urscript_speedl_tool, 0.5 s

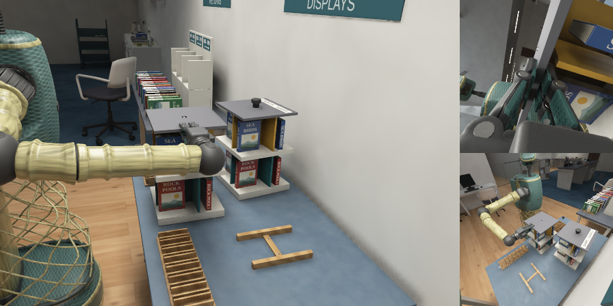R -120 374 1069, -35 -3 94, 0 100 3, 10. Base. Camera 725, 1 39 92, 100 -4 0

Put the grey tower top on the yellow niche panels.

speedl(in_tool([0.000, 0.024, -0.002, 0.00, 0.00, 0.00]), a=5)
rq_move(255)
set_base([0.000, 0.000, 0.000])
